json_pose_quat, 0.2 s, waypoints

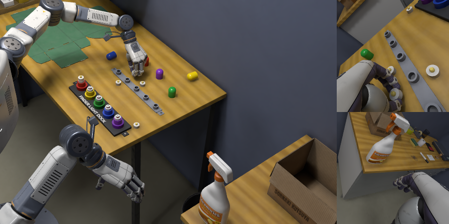R 565 -268 306, 0 0 -100, 100 0 0, 96, tips 15 -12 123, 21 106 124, 4 106 125, -13 107 122, -28 104 102. L 457 598 28, 0 0 -100, -69 72 0, 16, tips 15 -30 124, 24 -60 126, 6 -62 125, -10 -41 59, -21 -40 53. Base. Camera 747 -1085 1393, -5 73 -69, 99 12 5
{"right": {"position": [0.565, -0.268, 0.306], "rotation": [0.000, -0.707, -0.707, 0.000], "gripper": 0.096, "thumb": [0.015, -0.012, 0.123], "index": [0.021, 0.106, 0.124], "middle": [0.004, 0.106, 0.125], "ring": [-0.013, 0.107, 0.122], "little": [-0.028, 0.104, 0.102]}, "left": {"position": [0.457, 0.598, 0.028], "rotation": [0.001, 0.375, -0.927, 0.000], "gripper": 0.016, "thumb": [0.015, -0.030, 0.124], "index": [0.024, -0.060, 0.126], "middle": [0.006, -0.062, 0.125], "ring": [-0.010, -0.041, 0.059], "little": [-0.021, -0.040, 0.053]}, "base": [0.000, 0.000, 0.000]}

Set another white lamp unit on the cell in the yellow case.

{"right": {"position": [0.565, -0.268, 0.307]}, "left": {"position": [0.428, 0.566, 0.052], "rotation": [0.002, 0.314, -0.950, 0.001], "gripper": 0.001, "thumb": [0.016, -0.043, 0.121], "index": [0.023, -0.054, 0.123], "middle": [0.006, -0.057, 0.123], "ring": [-0.010, -0.042, 0.057], "little": [-0.021, -0.041, 0.052]}}
